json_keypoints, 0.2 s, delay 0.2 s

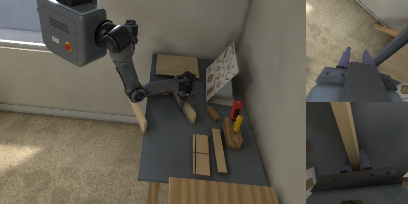R 477 -410 32, 0 0 -100, -83 55 0, 19. L 624 183 125, 0 -1 -100, 84 -54 0, 40. Base. Camera -876 -1106 1192, 65 45 -61, 62 -78 8
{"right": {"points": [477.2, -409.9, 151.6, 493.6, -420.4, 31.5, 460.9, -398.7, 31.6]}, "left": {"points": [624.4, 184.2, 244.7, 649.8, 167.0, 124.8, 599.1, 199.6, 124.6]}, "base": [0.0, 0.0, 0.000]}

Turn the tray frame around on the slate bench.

{"right": {"points": [423.0, -441.1, 152.8, 426.7, -449.6, 32.7, 418.3, -431.4, 32.9]}, "left": {"points": [624.5, 183.9, 245.0, 650.0, 166.8, 125.2, 599.3, 199.4, 124.9]}}
